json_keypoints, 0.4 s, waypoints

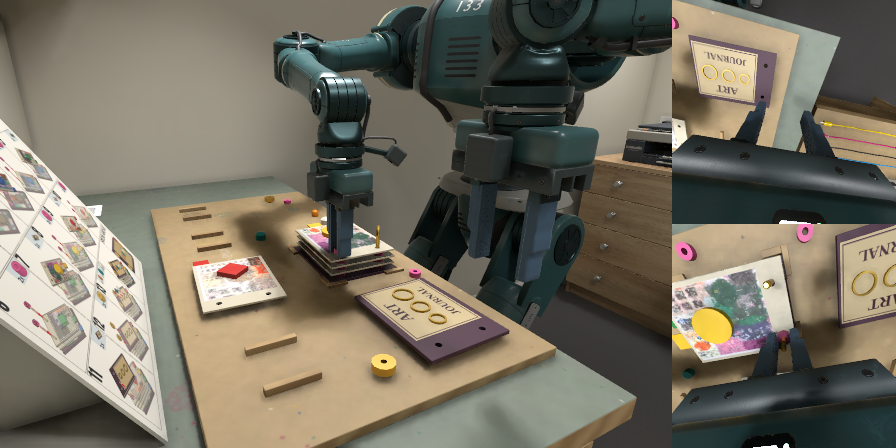R 403 135 865, 0 0 -100, 0 100 0, 17. L 365 398 942, 0 0 -100, 1 100 0, 48. Base. Camera 664 649 1097, -42 -85 -32, -90 45 -1
{"right": {"points": [402.7, 134.9, 985.3, 403.0, 116.0, 865.3, 402.8, 153.4, 865.2]}, "left": {"points": [364.2, 398.4, 1062.4, 364.9, 432.2, 942.4, 364.5, 364.3, 942.5]}, "base": [0.0, 0.0, 0.000]}

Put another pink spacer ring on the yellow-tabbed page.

{"right": {"points": [401.9, 135.7, 980.8, 402.9, 109.8, 860.9, 402.7, 160.1, 860.6]}, "left": {"points": [364.9, 398.4, 1062.2, 365.8, 432.8, 942.4, 364.7, 364.9, 942.1]}, "base": [-0.6, -0.3, 0.000]}
